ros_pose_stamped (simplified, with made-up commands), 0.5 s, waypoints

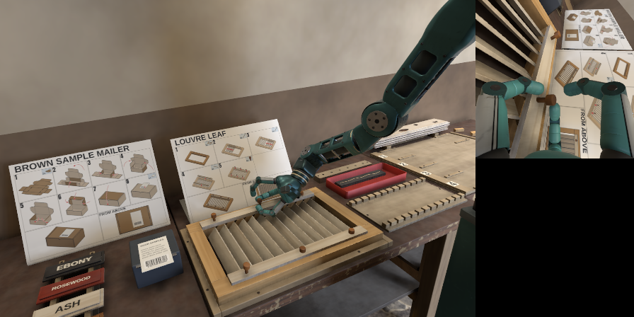R 377 403 868, 22 90 -37, 86 0 51, 35, tips 0 -28 137, 21 12 136, -21 12 136. Base. Camera -435 578 1369, 91 -15 -38, -19 -98 -8
pose: {position: {x: 0.3770, y: 0.4031, z: 0.8681}, orientation: {x: -0.479, y: -0.677, z: -0.521, w: 0.204}}
gripper: {position: 0.0346}
thumb: {thumb_x: 0.0000, thumb_y: -0.0275, thumb_z: 0.1367}
index: {index_x: 0.0213, index_y: 0.0123, index_z: 0.1359}
middle: {middle_x: -0.0213, middle_y: 0.0123, middle_z: 0.1361}
base: {forward: 0.0000, left: 0.0000, turn_left: 0.000}

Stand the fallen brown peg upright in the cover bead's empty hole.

pose: {position: {x: 0.3711, y: 0.3824, z: 0.8798}, orientation: {x: -0.477, y: -0.677, z: -0.523, w: 0.202}}
gripper: {position: 0.0338}
thumb: {thumb_x: 0.0000, thumb_y: -0.0264, thumb_z: 0.1373}
index: {index_x: 0.0215, index_y: 0.0124, index_z: 0.1360}
middle: {middle_x: -0.0212, middle_y: 0.0122, middle_z: 0.1361}
